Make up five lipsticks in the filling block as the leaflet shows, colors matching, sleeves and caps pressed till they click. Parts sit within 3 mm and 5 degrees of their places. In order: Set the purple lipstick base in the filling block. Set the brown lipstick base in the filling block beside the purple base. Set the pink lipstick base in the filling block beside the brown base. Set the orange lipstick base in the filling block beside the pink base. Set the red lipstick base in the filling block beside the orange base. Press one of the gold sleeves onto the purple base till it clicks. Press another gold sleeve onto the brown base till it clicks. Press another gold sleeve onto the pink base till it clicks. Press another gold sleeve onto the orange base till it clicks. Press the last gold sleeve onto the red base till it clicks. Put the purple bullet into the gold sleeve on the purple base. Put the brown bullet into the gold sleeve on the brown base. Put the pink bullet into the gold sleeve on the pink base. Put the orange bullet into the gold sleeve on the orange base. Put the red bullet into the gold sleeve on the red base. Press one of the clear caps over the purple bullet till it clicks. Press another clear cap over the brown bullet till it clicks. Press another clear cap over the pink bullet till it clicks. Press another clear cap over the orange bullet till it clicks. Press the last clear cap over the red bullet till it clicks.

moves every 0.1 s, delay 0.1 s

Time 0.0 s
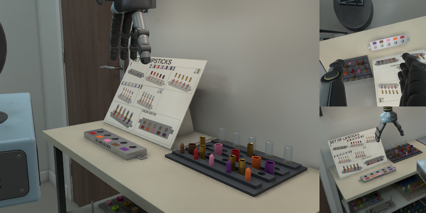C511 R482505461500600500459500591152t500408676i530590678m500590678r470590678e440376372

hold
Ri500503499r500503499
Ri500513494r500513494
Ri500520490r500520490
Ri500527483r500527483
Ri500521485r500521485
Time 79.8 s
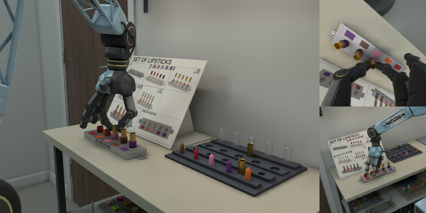C511 R464561485493600503405493531009t500484674i530595676m500516677r470594676e439441384

R500510500
R500509499499500500500
hold
hold
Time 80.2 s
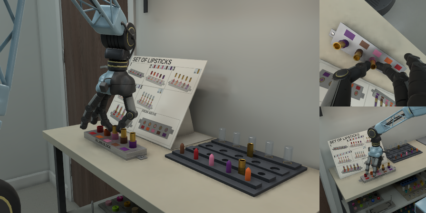C511 R464562485493600503405493531009t500484674i530595676m500516677r470594676e439441385

hold
R499503500t500528485m500456473
R499499500t500513495m500478491
R499499500t500500499m500499500
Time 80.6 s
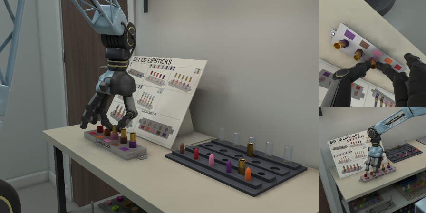C511 R464561485493600502405493531009t500484674i530595676m500516677r470594676e439441384

R500499500t500499500m500500501
Rm500500499
Rm500500499
Rt500499499i500504498m500502499r500504498
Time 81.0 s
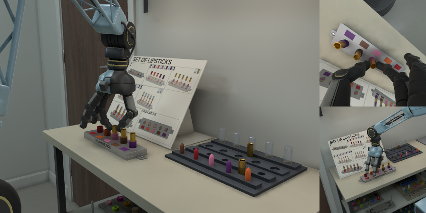C511 R464561485493600502405493531014t500481675i530595676m500518678r470594676e439441384

Rt500496500m500504500
hold
Ri500506497r500506497
Rt500498501i500515491r500513493
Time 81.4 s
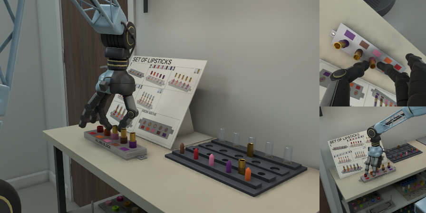C511 R464561485493600502405493531020t500478675i530598675m500522678r470598674e439441384

R500494500t500498501i500518489r500520488
R500483500t500498501i500516489m500501500
R509474495500502500500t500498501i500512491r500511492
R525473487500504500500i500508493r500508494
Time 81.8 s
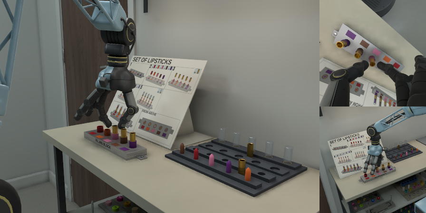C511 R464557485493600502405493531023t500476675i530617663m500522678r470617663e438441383

R542480479500506500500r500506495
R551486474500506500500t500499500i500503498r500504497
R555491469500506500500
R557494466499506500500r500501499
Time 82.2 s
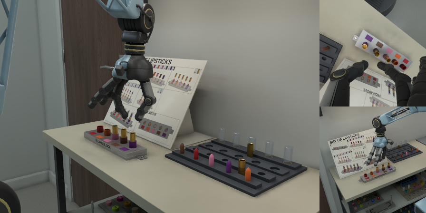C511 R481549477493600503408493538024t500475676i530624657m500523678r470624657e438440378

R557497464499506500500
R557498463499506500500
R556499462500506499500
R555500461500505499500
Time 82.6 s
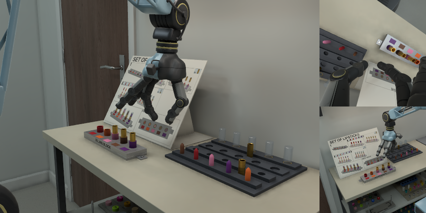C511 R504548463493600503411492545025t500475676i530625657m500523678r470624657e442439375

R554502459500505499500
R553503458499506500500e512503502
R551505457499506500500
R549506457499506499500
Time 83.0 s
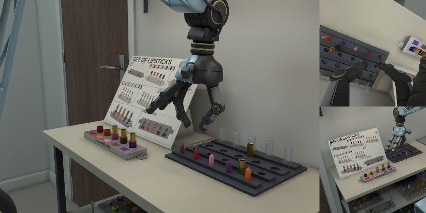C511 R526549447493600504415492552025t500475676i530624657m500523678r470624657e447440374

R547509457500505499500
R542511458500505499500
R534515465500505499500
R524517474499505499500
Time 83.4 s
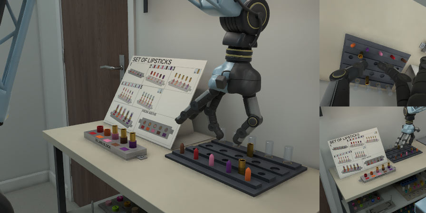C511 R544552430494600504419492558025t500475676i530624657m500523678r470624657e454442375

R514515485499504499500
R506511494
R501506499
hold
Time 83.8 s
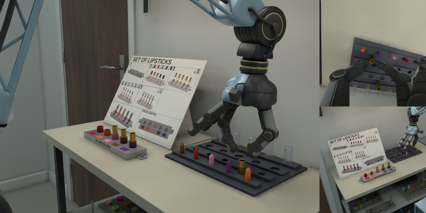C511 R550558425494600504421493562025t500475676i530624657m500523678r470624657e458443376

hold
hold
hold
hold
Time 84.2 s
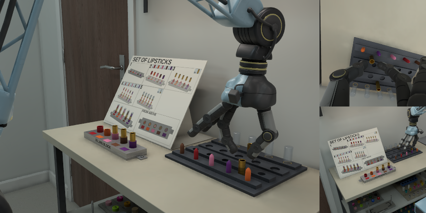C511 R550558425495600504421494561025t500475676i530624657m500523678r470624657e458443376

R501507500
R501514501
R501517501
R500514500t500502500m500499500
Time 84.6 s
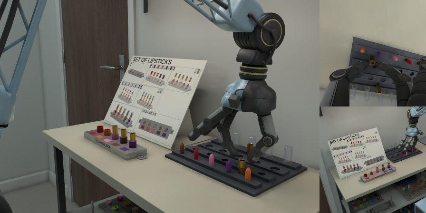C511 R550562425495600504421493561025t500475676i530624657m500523678r470624657e459444377

R500510499t500505500m500496500
R500507500t500505500
R500503501t500505500m500496500
Rt500505500m500496500
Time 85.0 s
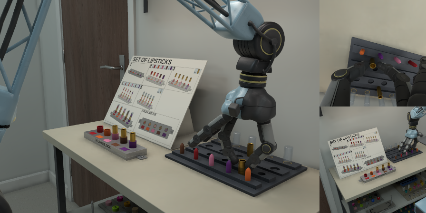C511 R550565425495600504421493561018t500479676i530624657m500520678r470624657e461444378

Rt500505500m500496500
Rt500501500m500499500
Rt500512495i500497503m500481492r500497503
Rt500524487i500493506m500463479r500493506
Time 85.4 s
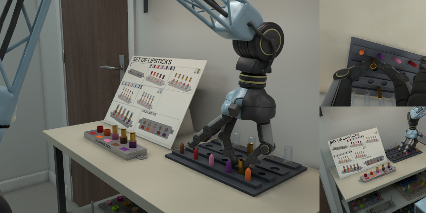C511 R550565425495600504421494561013t500482676i530624657m500518678r470624657e461444378

Rt500533481i500493506m500452469r500493506
R500493500i500492506m500454470r500492506
R500481500i500492506m500453469r500492506
R493470505501499500500i500492506r500492506
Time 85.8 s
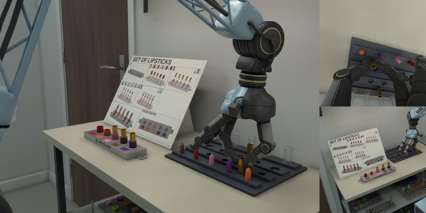C511 R550564425495600504421494561009t500484675i530616664m500516677r470616664e461444378

R481467514500497501500t500531483i500492505r500492505
R468470525500495501500i500492505r500492505
R458478533500494500500i500494504r500492505
R452484537500494500500i500493504r500492505
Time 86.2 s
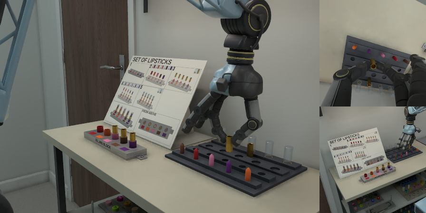C511 R541552432494600504419493558009t500484675i530606671m500516677r470606671e454442375

R449489540500495500500
R448492541500495501500i500498501r500496502
R447493541500495501500i500498501
R447495541500495501500
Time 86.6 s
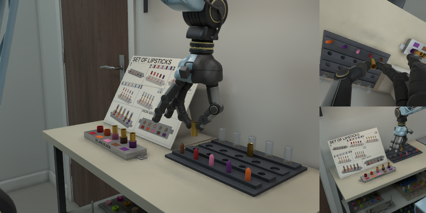C511 R523548445495600504415493552009t500484675i530601674m500516677r470599675e445440372

R447497541500495501500r500498500
R447498540500495500500
R447499541501495500500i500499500r500497501
R447500541501495501500
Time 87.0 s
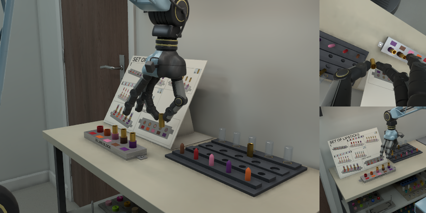C511 R499546463495600502411494546009t500484675i530599675m500516677r470596675e440439373

R448501541501495501500i500498500
R448503541500495501500i500497501
R448504540500495501500
R451506538501495501500
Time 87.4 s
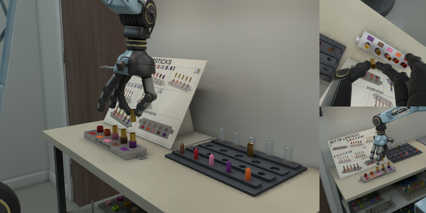C511 R477547479494600502408494539009t500484675i530596675m500516677r470595676e438439377

R454508536501495500500e496504520
R461510530501495500500
R470513523500495501500
R483513513501497501500
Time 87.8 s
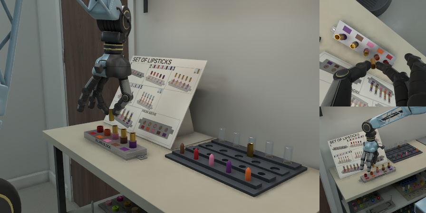C511 R461550491494600502406494534009t500484675i530596676m500516677r470595676e437441385

R493510505
R498505501501499500500
hold
hold
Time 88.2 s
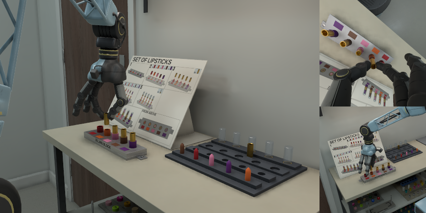C511 R456554494493600502405493531009t500484675i530596676m500516677r470595676e437442388

hold
hold
hold
R500506500
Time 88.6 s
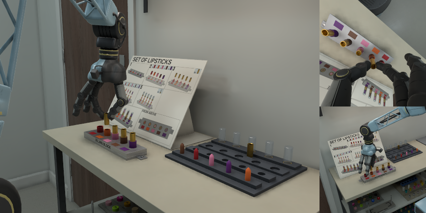C511 R456554494493600502405493531009t500484675i530596676m500516677r470595676e437442388

R500511500
R500513500
R500510500
R500509499
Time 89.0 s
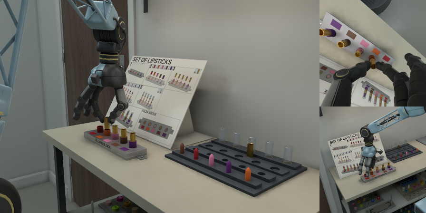C511 R456558494493600502405493531009t500484675i530596676m500516677r470595676e438443389

R500509500
R500509500
R500510500
R500510499
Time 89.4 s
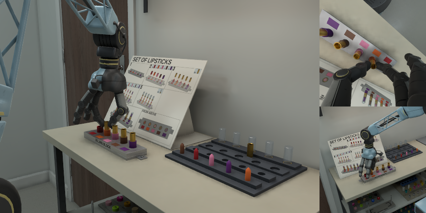C511 R456561494493600502405493531009t500484675i530596676m500516677r470595676e438443391

R500510499
R500510500
hold
hold
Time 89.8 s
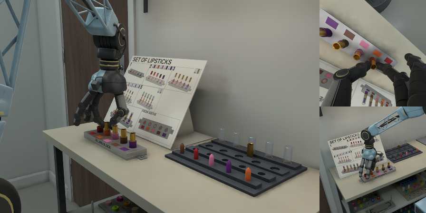C511 R456562494493600503405493530009t500485674i530596676m500516676r470595676e439443391

R500511499
R500513499
hold
hold
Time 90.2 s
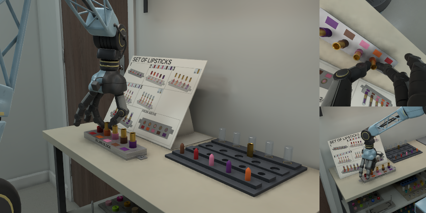C511 R457562494493600503405493530009t500485674i530596676m500517676r470595676e439443391

R499505500t500523488i500499500m500462480
R499499500t500508497m500486495
R499499500t500499500i500501500m500499500
R500499499i500501500m500501500
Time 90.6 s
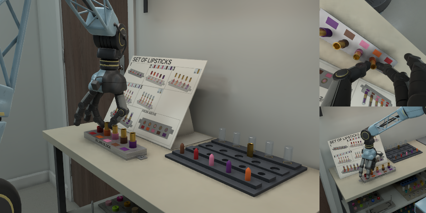C511 R456562494493600502405493531011t500483674i530595676m500517677r470595676e439443391

hold
Rt500500499
Rt500498500m500501500
Rm500502500
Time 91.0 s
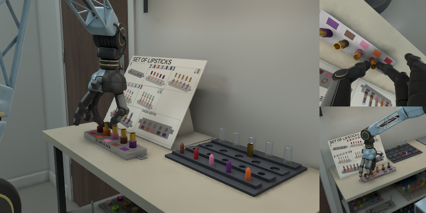C511 R456562494493600502405493531014t500482674i530596676m500519677r470595676e439443391

R500491500t500498499
R500474501t500499500
R511466495500501500500t500497500i500513493r500514493
R530473485500503500500t500496501i500517491m500501500r500520489
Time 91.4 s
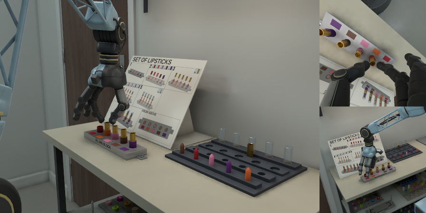C511 R456555494493600503405493530018t500480674i530596676m500521677r470595676e438443389

R549485474500504500500i500516490m500501501r500522486
R556492466499504500500t500497502i500515489m500502501r500515489
R558496460499504500500i500512490r500510492
R557497457500505500500t500498501i500509492r500506495
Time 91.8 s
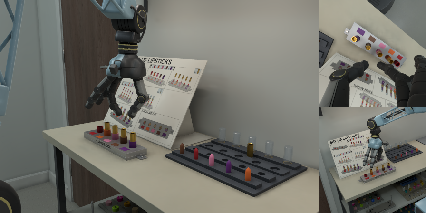C511 R475549484493600502407493535023t500476675i530617663m500522678r470619662e439441383

R557498455500506500500i500505496r500504497
R557499455500506500500i500503498
R557500455499507500500r500501499
R557501455499507499500
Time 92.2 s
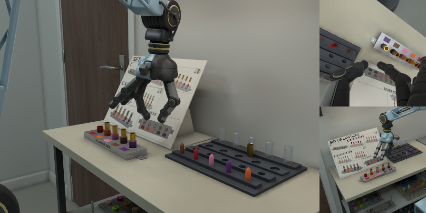C511 R499549467493600504410492542025t500475676i530625657m500523678r470625657e441440376

R558501456499508499500
R559501458499509499500
R561502461499511500500
R563502465500512499500
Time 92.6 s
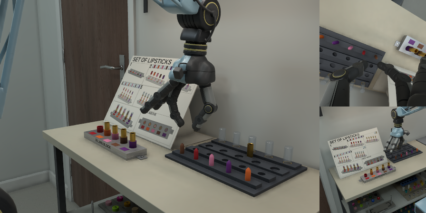C511 R522549450493600504415492553025t500475676i530625657m500523678r470624657e446440374

R566505474500514499500e529510517
R567507486499517499500
R562510505499520500500
R554512524499522499500
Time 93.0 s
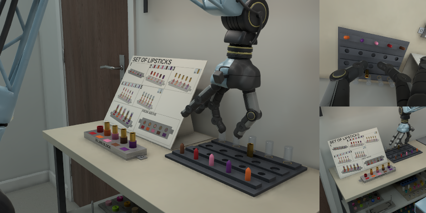C511 R549551442494600505428492569025t500475676i530625657m500523678r470624657e457444380

R540514533500521499500
R523516533500519499500
R511514522500514499500
R503510511
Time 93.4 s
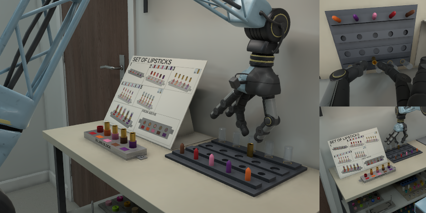C511 R563556453495600506450493586025t500475676i530625657m500523678r470624657e471452393

R500506505501502499500
hold
hold
hold
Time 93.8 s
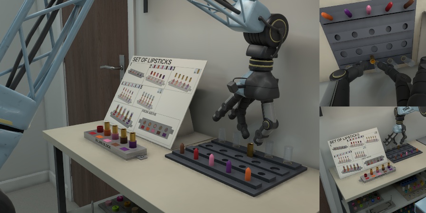C511 R563559455496600506454493588025t500475676i530625657m500523678r470624657e472453395

hold
hold
R499506501
R499513501
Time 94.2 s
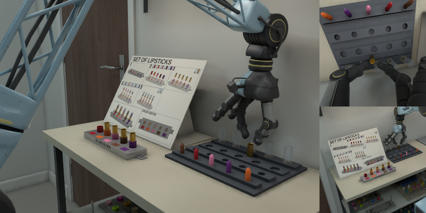C511 R563559455496600506453493588025t500475676i530625657m500523678r470624657e472453395

R499516501
R499514500500500499500t500502500m500499500
R499509500t500505500m500495500
R500506500t500505500
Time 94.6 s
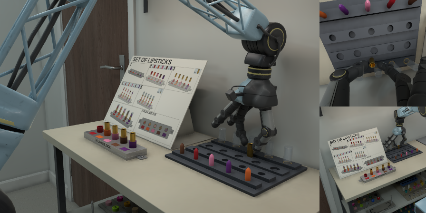C511 R563564455496600506453493588025t500475676i530625657m500523678r470624657e473454396

Rt500505500m500495500
Rt500505500m500495500
Rt500505500m500495500
Rt500507497i500499501m500490496r500499501
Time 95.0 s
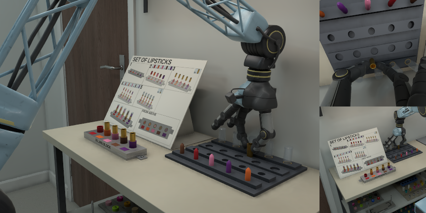C511 R563565455497600506453493588014t500480676i530625657m500518679r470624657e473454396

Rt500519491i500496503m500471485r500494505
Rt500530483i500493506m500455471r500493506
Rt500532481i500493506m500452468r500492506
R500493500t500532482i500492506m500452468r500492506
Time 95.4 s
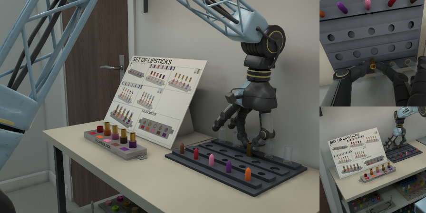C511 R563565455497600506453493588009t500483675i530620661m500516677r470619662e473454396

R500481500i500492506r500492506
R496470492500501500500t500531483i500492506r500492505
R488464477500503500500i500492505r500492505
R476466462500505500500r500492505
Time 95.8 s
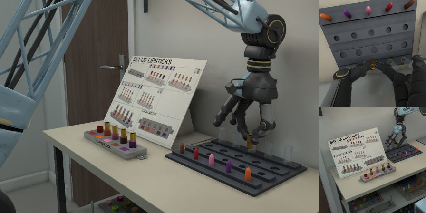C511 R562557454497600506454493588009t500484675i530611668m500516677r470609669e471453394

R465471454500506500500r500492505
R453479457499506501500i500495503r500492505
R442483466499506501500i500494503r500494503
R435486481499506501500
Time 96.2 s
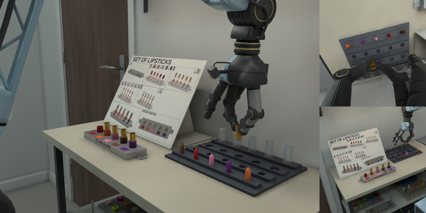C511 R547547436498600507461493592009t500484675i530603672m500516677r470600675e456443379

R431489498500506501500
R431493515499506501500i500496502r500498501
R432495528499505501500
R436497536499505501500
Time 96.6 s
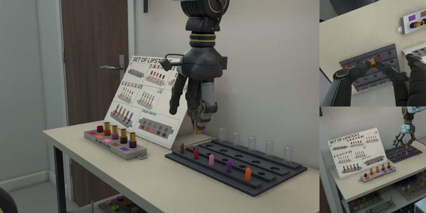C511 R521543436499600507469493595009t500484675i530598675m500516677r470596676e438438364

R440498542500504501500
R443500546500504501500
R446500549500504501500
R448501550500504501500
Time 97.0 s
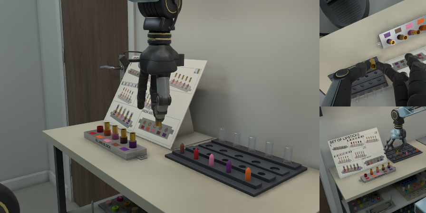C511 R499542450499600506474494596009t500484675i530596676m500516677r470595676e431437360

R450502552501504501500
R451503553501504500500
R452505554501504500500
R452506555501504501500
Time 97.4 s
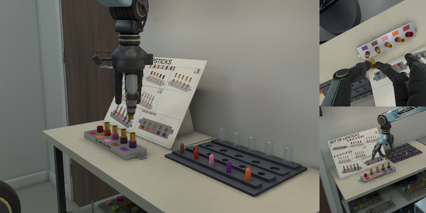C511 R476543472500600506481494598009t500484675i530596676m500516677r470595676e432437367

R454508555501505501500
R457510552501505501500
R460513549501505500500
R466515541501504500500
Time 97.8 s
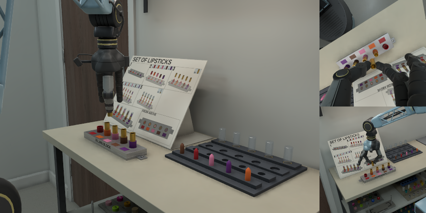C511 R457546493499600506488494599009t500484675i530596676m500516677r470595676e434440380

R475519530501504500500e507508527
R486517517501503501500
R495512506501502501500
R499506502
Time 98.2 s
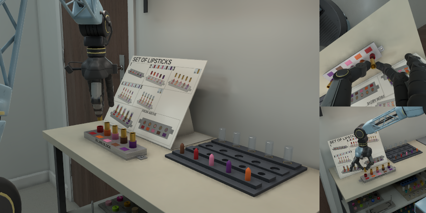C511 R448553504500600506493494600009t500484675i530596676m500516677r470595676e436443391

hold
hold
hold
R500500499
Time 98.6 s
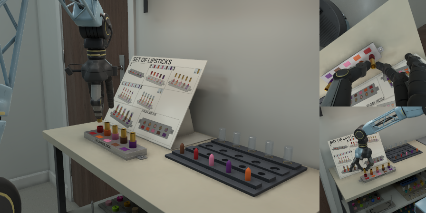C511 R448554504500600507493493600009t500484675i530596676m500516677r470595676e436443392

hold
hold
hold
R500504500
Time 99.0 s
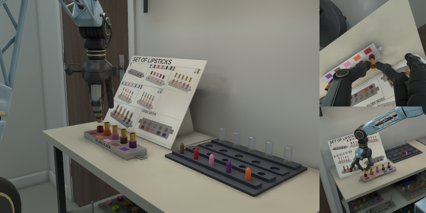C511 R448554504499600507493493599009t500484675i530596676m500516677r470595676e436443392

R500509500
R501511500
R501509500t500530484i500499500m500451467r500499500
R500508499
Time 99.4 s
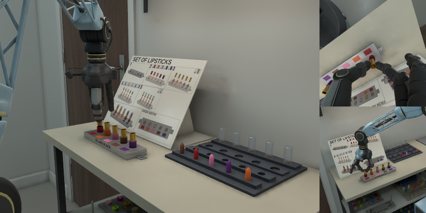C511 R448557504499600507493493600009t500484675i530596676m500516677r470595676e437444393

R500509499
R500511500
R500512500
R500512500
